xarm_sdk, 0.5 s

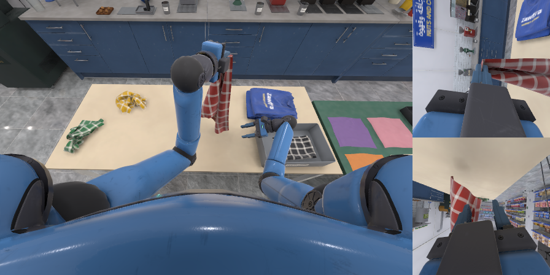R 499 -217 179, 10 83 -55, -97 -4 -23, 50. L 550 -60 590, 83 -46 -31, -29 10 -95, 3. Base. Head 0 62. Camera 95 0 867, 47 0 -88, 0 -100 0
right.set_servo_cartesian([498.6, -217.0, 178.8, -157.0, 53.5, -68.9])
right.set_gripper_position(454)
left.set_servo_cartesian([550.4, -60.2, 590.0, -107.9, -3.0, -117.8])
left.set_gripper_position(28)
base.move(0.0, 0.0, 0.0)
head.move(0.1, 62.0)

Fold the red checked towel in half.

right.set_servo_cartesian([514.4, -196.9, 183.4, -172.5, 69.8, -85.4])
left.set_servo_cartesian([550.3, -60.3, 590.2, -107.8, -3.0, -117.8])
left.set_gripper_position(43)
